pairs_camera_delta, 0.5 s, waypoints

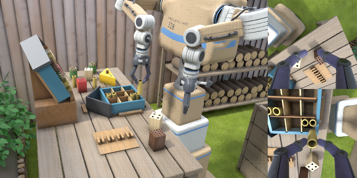R 33 -41 1325, -4 90 44, 94 -12 33, 20, tips 0 -19 145, 0 18 146. L 213 80 1054, -5 90 44, -17 42 -89, 22, tips 0 20 146, 0 -19 147. Base. Camera 715, 4 -90 -44

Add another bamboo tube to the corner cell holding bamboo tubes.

R: position x=-3 y=+29 z=+19 rotation rx=-0.9 ry=-0.3 rz=+0.6 grip=-14 thumb thumb_x=+0 thumb_y=+10 thumb_z=-4 index index_x=+0 index_y=-15 index_z=-5 | L: position x=+0 y=+0 z=+0 rotation rx=+0.1 ry=+0.0 rz=+0.0 thumb thumb_x=+0 thumb_y=+0 thumb_z=+0 index index_x=+0 index_y=+0 index_z=+0 | base forward=+0 left=+0 turn_left=+0.0
